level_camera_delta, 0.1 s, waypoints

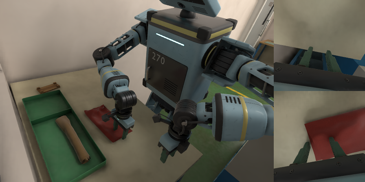R 5 601 524, -4 100 4, -70 -5 71, 55. L 190 503 349, -1 100 0, 78 1 62, 38. Base. Camera 1465, 8 55 83, 99 -15 0

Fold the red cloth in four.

R499502500500500499501 L500500500500500500500 B500499500
